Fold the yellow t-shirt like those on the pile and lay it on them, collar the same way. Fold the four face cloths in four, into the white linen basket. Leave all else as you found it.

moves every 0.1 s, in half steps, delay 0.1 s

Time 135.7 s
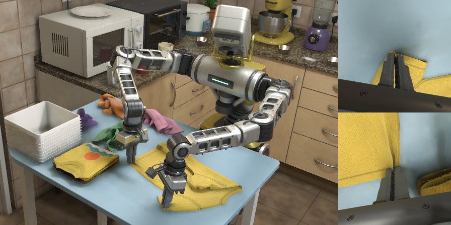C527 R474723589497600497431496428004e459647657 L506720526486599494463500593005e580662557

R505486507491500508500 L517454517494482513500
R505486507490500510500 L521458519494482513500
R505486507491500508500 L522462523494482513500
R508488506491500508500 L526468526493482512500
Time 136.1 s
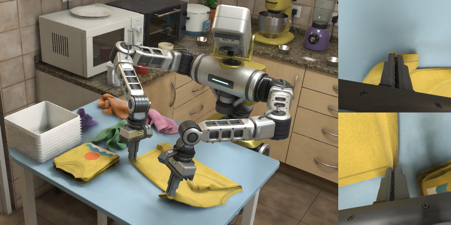C527 R475720590491599491431487429004e458644660 L510710529477597487451500587003e592657554

R509490507491500508500 L529470528491484511500
R508490509493500509500 L530472529493484509500
R508490509493500509500 L530474529494482511500
R508494509491500508500 L532480531493482509500
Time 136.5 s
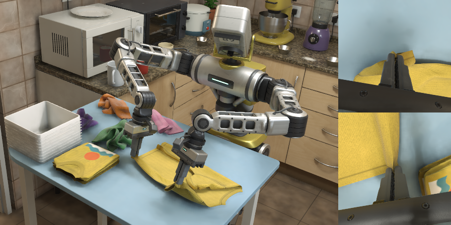C527 R477717591485598485432478430003e458641663 L516703535471593479440500580003e603654552

R508494509492500507500 L533484532493484509500
R510494510492500507500 L535486533493484509500
R510496510491500508500 L535490533491482508500
R510498510493500509500 L534494535491482508500
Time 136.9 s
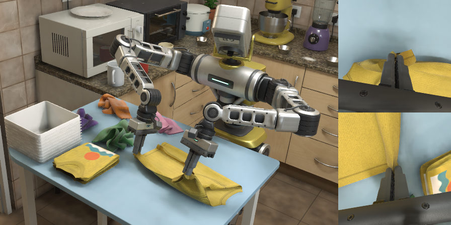C527 R479716593479596479433470431003e458638665 L523699542467590470431499572003e612652552

R510500510493500509500 L535500536490482510500
R510502510493500509500 L537504534490482510500e523496503
R510502510491500508500 L537508534489482507500e516494503
R510502510491500508500e506488499 L533510532489482507500
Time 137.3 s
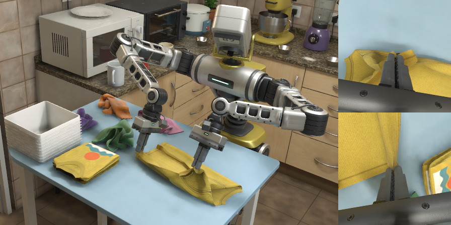C527 R481715595473592473436462433003e458637665 L530699549466584459422499563003e618651552

R510504510490500510500 L533516532487480507500
R510506510490500510500 L532524531487480507500
R508510509490500510500 L527530530487480507500
R507512508491500511500 L526534526487478507500
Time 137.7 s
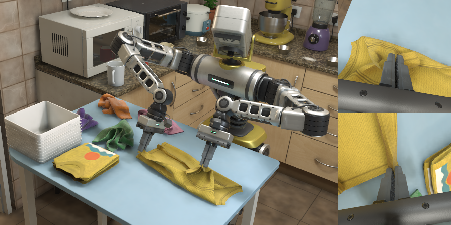C527 R483716598467588466439453437003e459635665 L537702556468578446414500552003e619652552

R506514505491500511500 L524538522487478507500
R505514504490500510500 L517544517485478506500
R503514505490500510500 L511544512485480506500
R503512502491500508500 L507538508489484504500e453522501
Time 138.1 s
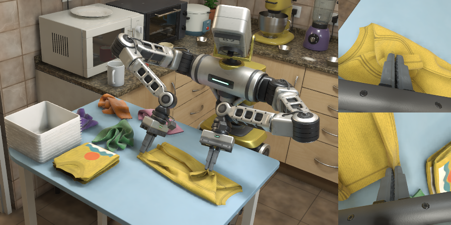C527 R484719599461583460442444440003e459637663 L542710561473570434407500538003e611658551

R503508500493500505500 L505528504492488504500e462508503
R500504500 Le476500501
R499502502499500502500 L500504500
L500500500500498500500
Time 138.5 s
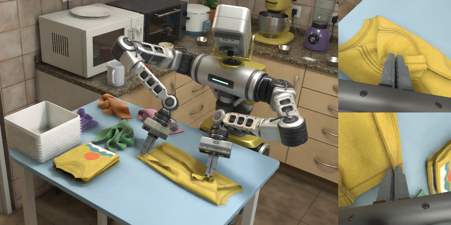C527 R485721599458579456445439443003e460639661 L543716562477565427404500530003e604661551

hold
hold
hold
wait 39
L500500497e500494500
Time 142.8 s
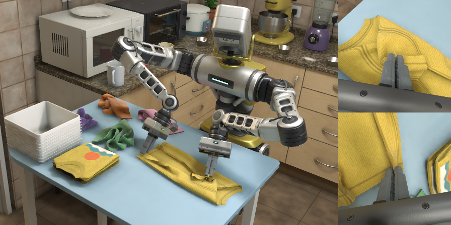C527 R485721599457579456445439443003e460639661 L543716562478565427404500529003e603661551

L499500494e500486500
L501502493e500480500
L502502491e502484501
L503500490e508486499
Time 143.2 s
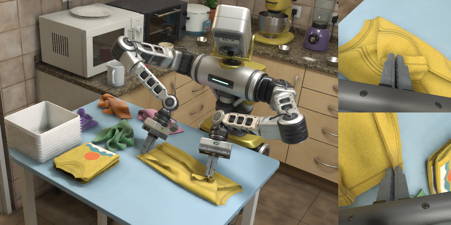C527 R485721599457579456445439443003e460639661 L543716561478565427404500529003e603659552

L503500490e511494499
L502502491
hold
L500500497
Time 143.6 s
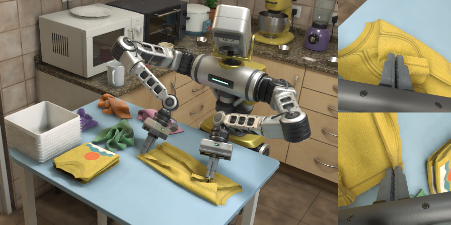C527 R485721599457579456445439443003e460639661 L544716559478565427404500529003e605657551

hold
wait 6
R503490502500500500514 L502498504500500500515
R508478506500500500522 L505492509500500500522
R513468513 L506482518
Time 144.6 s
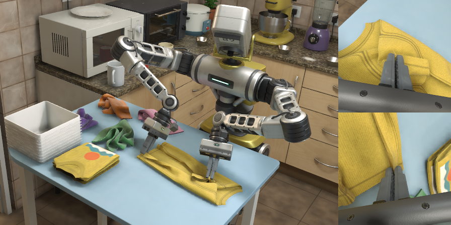C527 R485720600457579456445439443003e460639661 L544716559478565427404500529003e605657551

R516462518501500498500 L507476523501502498500e490472502
R517460524507498495500 L508472522507506495500e501456506
R517462527513494490504 L512472520510512490505e522456505
R513464531517492485500 L513472518516516487500
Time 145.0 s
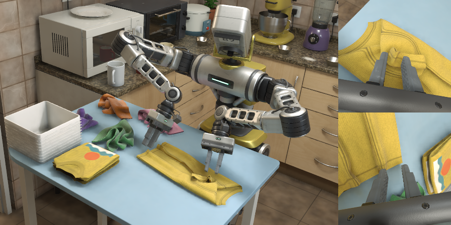C527 R488712603459581458444441442025e460634665 L545711563477566429405501531025e604652552

R509466533518490484500e493474553 L512472517517518485500
R504468537518490484500 L512472514518518484500
R503470541521492483500 L512472514518518484500
R499472546521492483500 L512472514517518485500
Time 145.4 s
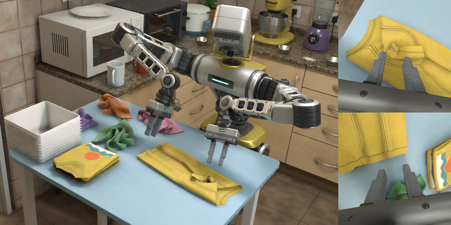C527 R490705610471589466443455431029e458628676 L548705567477577440410506543030e613645553

R497474546518492484505 L511472512516518487504
R494480539514492488500 L508478509514514488500
R496486527509494492500 L505484507511510493500
R499494514507498495500
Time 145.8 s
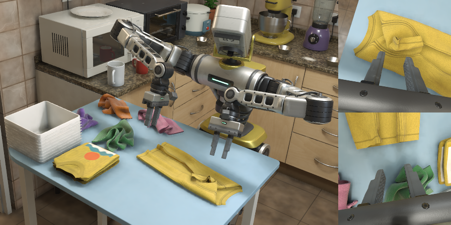C527 R490699620483596477443471423034e456629687 L550700569478585453417509555034e621642555

L502498501
hold
hold
hold
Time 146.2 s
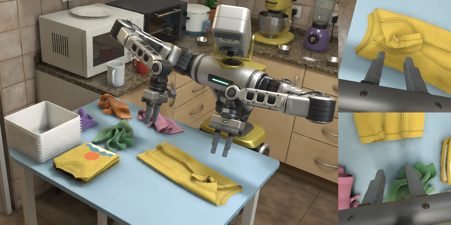C527 R489699621485597479443474422034e455629689 L551699570478586455418508557034e623642555

hold
R503502500502492501500 L490502500502502497500
R504502501503484502500 L479502501507502495500
R507502501504476501500 L469500503509504495500
R510502500506472502500 L462500506509504495500
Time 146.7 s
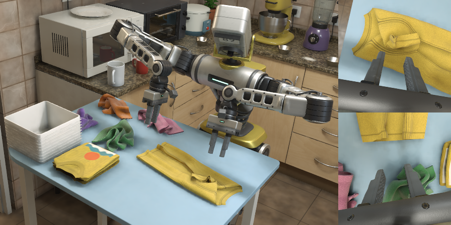C527 R490699622485597480450475417034e455630689 L548699570479588458419509558034e620642555

R513502500507470503500 L455502508511506493500e458490497
R513502500507468503500 L454502509512506494500e456490501
R510504500506468502500 L454502509512504494500
R510504500507468501500 L452504512512504494500
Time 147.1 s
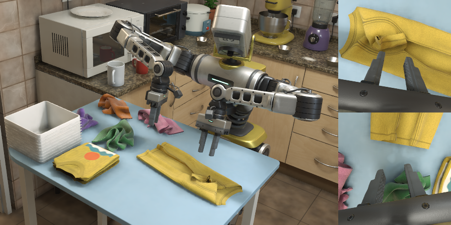C527 R493699622488598482471479407034e455630687 L539699572482592466422507562034e612640554

R511506499509468502500e503498487 L450504514511506493500
R511506499507468503500e506494487 L450504514511506493500
R513506500507468503500 L450504514512506494500
R513506500506468502500 L449504516512506494500
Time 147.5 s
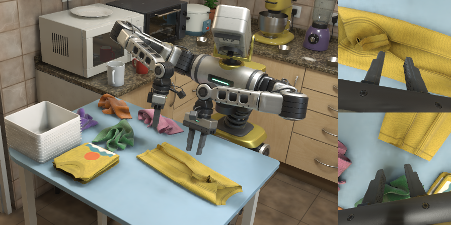C527 R495701621490598484494484402034e456630684 L528700574486596474424506565034e601640555

R511506499506468502500 L448504517511504496500
R511506499506468502500 L448506520509504495500
R511508499507470501500 L445506520511504493500
R511508499507470501500 L444506522511504493500
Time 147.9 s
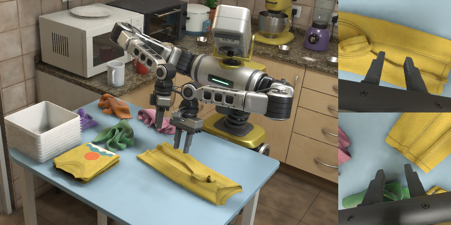C527 R498702621492599487518489402034e456630682 L517701578489598483427504568034e590642557

R512508497504468498500 L440508524508502493500
R512508497502468497500 L433510529505502491500
R512510497502468494500 L427512534505500491500
R514512498502468494500e497508495 L426514535505500491500
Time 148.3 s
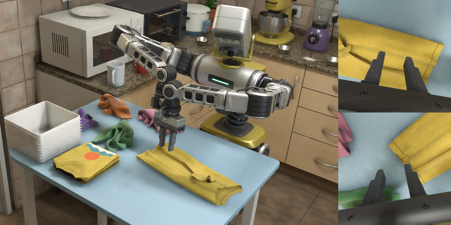C527 R500704621496599489540491409034e455632679 L503703584496599489428505569034e575644562

R515514497502468494500e498508493 L427516534503500493500
R514514496502468494500 L431518532503500493500
R511518496502468494500 L441522529505500491500
R508522496502470494500 L449526526505500491500
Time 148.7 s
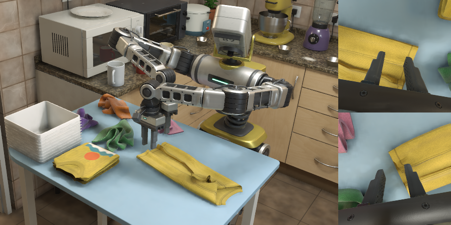C527 R503707620503600491560491420034e455635678 L488706591502600492428507569034e558648574

R508534496502476494500 L464538520502500494500
R507544498501484496500 L476548514500500497500
R504548498 L487548507500500497500
R501540498500498500500 L495540503498500499500
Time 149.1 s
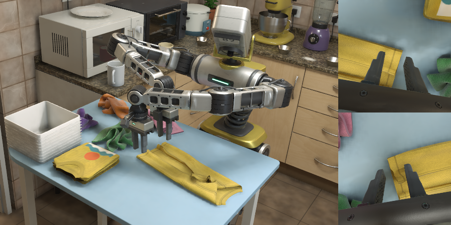C527 R505715619508599493571489431034e453640675 L481715595507600494429510570034e548654584

R500524500 L499524502
L500508500
hold
R500500500
hold
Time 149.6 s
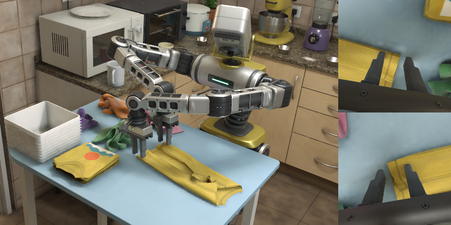C527 R505719619508599493571489431034e453643674 L481719595508599493429510570034e547657586

R502502497 L504502498
R504504495 L510504498
R502506494 L510506498
R500506497 L505506497
R500506500 L501508498
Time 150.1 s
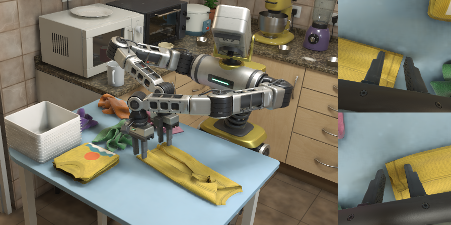C527 R505720618508599493571490431034e453643672 L482720595507599493429510570034e548657584

R500506500 L500508500
R502506501 L500508500
R500506500
R500506500 L500502500
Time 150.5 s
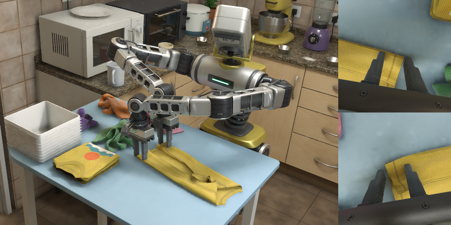C527 R505721618508599493571490431034e453644672 L483722595508599493429510570034e548658584

R501506498 L500502500
R501506498
R500506500 L500504500
R500506500
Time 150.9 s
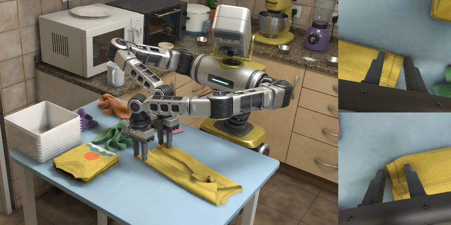C527 R505722618508599493571489431034e453645671 L483722595508599493429510570034e548658584

R500506500
R500506500 L500502500
R500506500500500500496 L500504500500500500494
R501506498 L501504498
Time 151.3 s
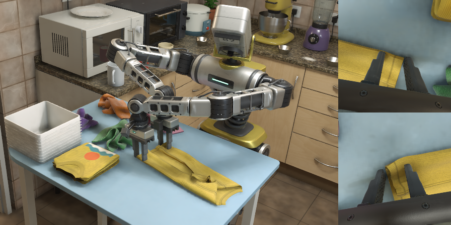C527 R505723618507599493571489431034e453645671 L483722595508599493429510570034e548659584

R504506498500500500495 L502502497500500500497
R505504497 L504502495
R505504497500500500494 L504504495500498500496
R504504495 L504504495
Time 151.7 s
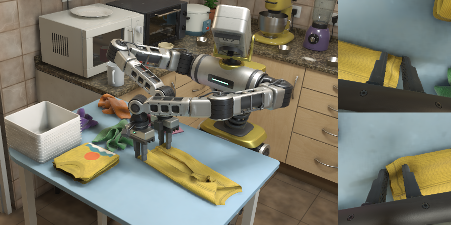C527 R506723618507599493571490431026e454645670 L483723594508599493429511570026e549659583

R504506495500500500497 L502502497501500498496
L504504495
R502506497501500498496 L502504497500500500496
R504506498 L504504495
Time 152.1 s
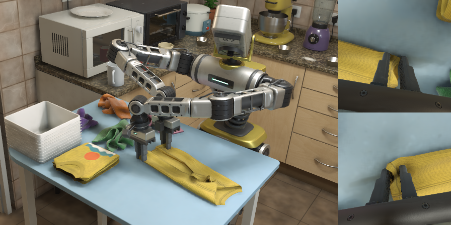C527 R506723617507599492571489431018e454645669 L484723594508599493429511569018e549659583

R504506498500500500496 L504504495500500500496
R502506497 L504504495
R502506497502500501497 L504506495500500500497
R502506497 L504504495
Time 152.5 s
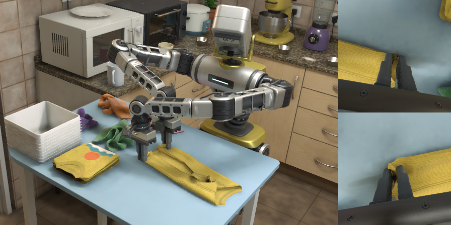C527 R507723616508599492571489431011e454645669 L485723593508599493429511569011e550659582

R504506498503500500497 L504506495500500500497
hold
hold
R500504500500500500500 L501504496
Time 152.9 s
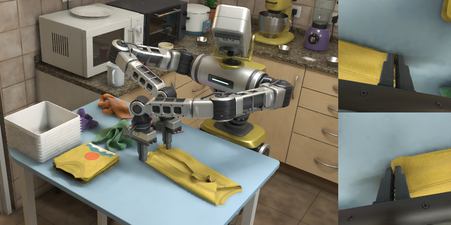C527 R508723616507599493571490431004e455645668 L485723593508599493429511569005e550659581

hold
R501506498 L500506497
L501506498
hold
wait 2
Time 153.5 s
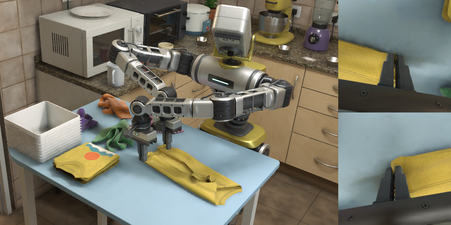C527 R508723616507599492571489431004e455645668 L485723593508599493429511569005e550659581

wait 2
R496494505505500504500 L496494502503500502500
R491480508505500509500 L492482507507500508500
R486468514507500513500 L484468513512500514500
R481462521509500517500 L479462519515500517500
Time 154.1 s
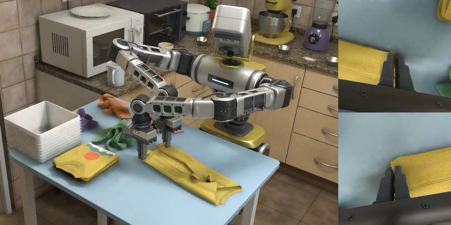C527 R506720617503600495572494431004e455643667 L484721593504600496428506570005e551658580

R474464526506500518500 L472464526513500518500
R469470529505500517500 L469468529511498519500
R464474535503500515500 L465472534509498520500
R463476537503500515490 L464476535509500520500
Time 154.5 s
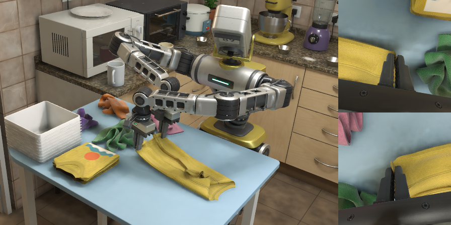C527 R501713623491600499572506430004e456637670 L478713599491599505428490569005e553656578

R463480537502498514500e498480537 L463480537511500519500
R463482537502498514500 L462484538511500519500
R459486539503500512500 L458488540511498519500
R455490543504500511500 L453490542511498519500
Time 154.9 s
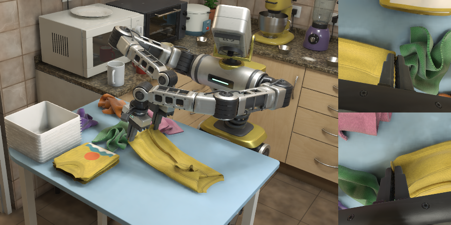C527 R493709631481598500571514431004e455634679 L470709607477597512431475568005e552656579

R453492547504498511500 L451492545511498519500
R453492547503498512500 L454492545511498519500
R460490540503500512500 L460490537509498517500
R470490527504500511500 L470490527509498517500
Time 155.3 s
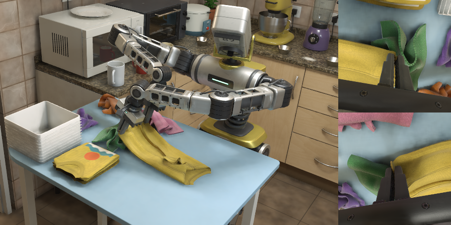C527 R483707640473596501571521432004e453635691 L460707617465592519434461564005e549658584

R486486512504500508500e507484508 L486486514508498512500
R502480497503500505500e507480488 L502480497506500505500
R519470482e512472469 L518470481504502501500
R530466473 L529464470504504498500
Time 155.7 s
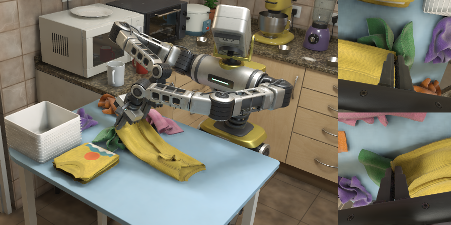C527 R481703642468595503569526433004e453633694 L458703618459588524436454561005e549658583

R537464463 L537464463505504497500
R538466462 L538466462505504497500
R537470463 L537472463504502495500
R535476466 L535476466504502495500
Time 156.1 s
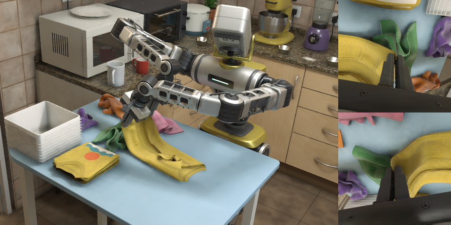C527 R489696634468595503569526433004e457627684 L466696611461588528437453561005e555656576

R536478468502500501500 L535478466502502497500
R536480465e530474453 L535480466502502497500
R537482463 L536482465502502497500
R536484465 L537484466502502497500
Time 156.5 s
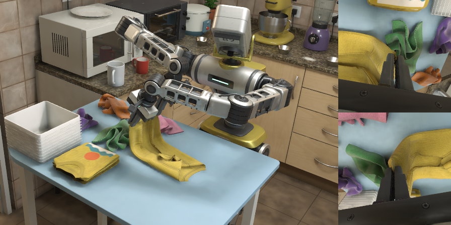C527 R496691627467594504569527433004e463622674 L473691604464588530436453561005e562654570

R536486465 L537486463504502498500
R536488465500500503500 L537488463504502498500
R531492471 L531492471502502497500
R523494480 L521496481
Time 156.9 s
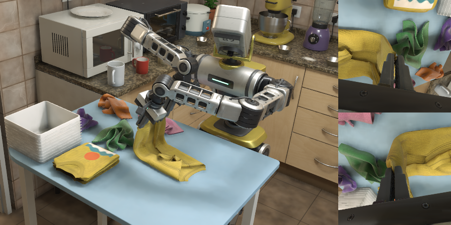C527 R504688619466594504569528433004e469619664 L481688596465588532436453561005e569654564

R510498490 L509498492
L502498497
hold
hold
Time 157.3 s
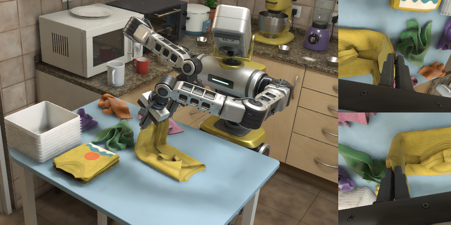C527 R506688617466594504569528433004e472619661 L483688594467588533436453561005e571653563

hold
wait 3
R509500492502500501500 L509502492502500501500
R518500484 L518502484
R528502474503500502500 L527504473503500502500
